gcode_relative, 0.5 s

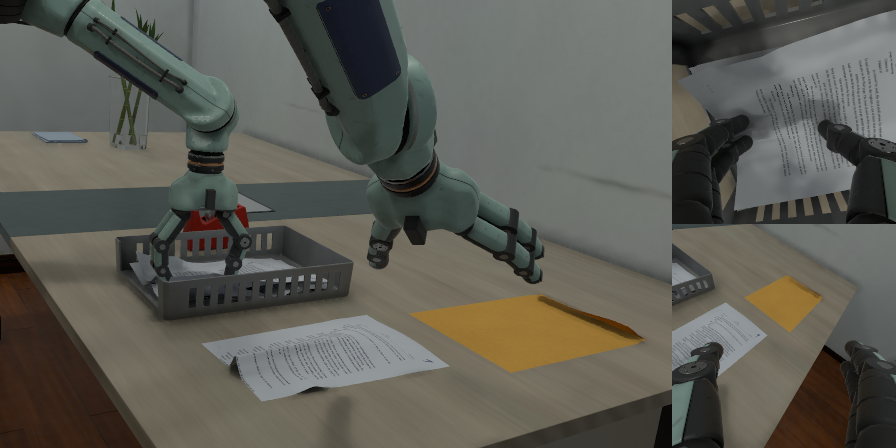R 798 -222 956, 69 32 -64, 55 -81 18, 152, tips 0 -93 177, 15 90 178, -15 90 178. L 708 293 782, -2 0 -100, 99 -14 -2, 88, tips 0 56 177, 15 -55 178, -15 -55 178. Camera 221 -833 1191, 54 80 -24, 84 -54 9

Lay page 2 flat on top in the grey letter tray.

T2 G91 G1 X0.2 Y0.2 Z-4.5 A0.0 B0.0 C0.0 S88.0
